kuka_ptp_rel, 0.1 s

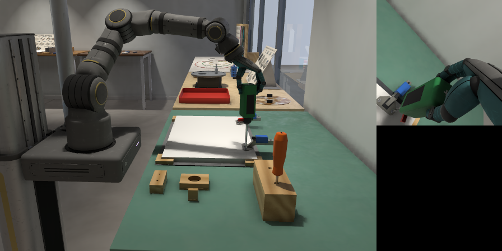R joints -78 45 -86 96 -122 -48 159, 544 139 226, 0 0 -100, 100 2 0, 36, tips 5 13 104, 20 59 105, 6 63 104. Torso joints 572. Base. Camera 416 -900 435, -6 95 -30, 100 6 -1

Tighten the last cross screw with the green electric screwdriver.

GRIP(20.7)
SET_thumb({thumb_x 1.1, thumb_y 0.7, thumb_z -0.6})
